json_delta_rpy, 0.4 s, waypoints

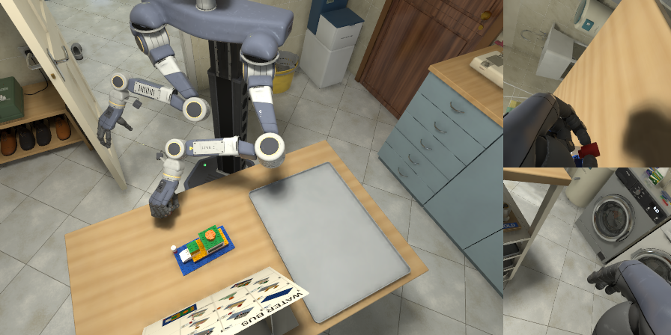R 335 -298 914, 0 0 -100, 97 -25 0, 96, tips 15 -12 123, 21 106 124, 4 106 125, -13 107 122, -28 104 102. L 569 86 928, 27 35 -90, -92 36 -14, 6, tips 17 -29 106, 19 -55 108, 7 -44 67, -10 -41 60, -21 -40 54. Base. Camera 877 485 1845, -54 -19 -82, -38 93 4

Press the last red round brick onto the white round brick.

{"right": {"position": {"x": -0.1, "y": 0.1, "z": 0.0}}, "left": {"position": {"x": 23.0, "y": 3.1, "z": -22.5}, "rotation": {"roll": 13.0, "pitch": -2.2, "yaw": -6.9}, "grip": 0.03, "thumb": {"thumb_x": 0.0, "thumb_y": -1.6, "thumb_z": -0.8}, "index": {"index_x": 0.7, "index_y": 3.4, "index_z": -2.0}, "middle": {"middle_x": 0.0, "middle_y": 0.0, "middle_z": 0.2}, "ring": {"ring_x": -0.3, "ring_y": -0.2, "ring_z": -0.3}, "little": {"little_x": 0.2, "little_y": -0.1, "little_z": -0.2}}}
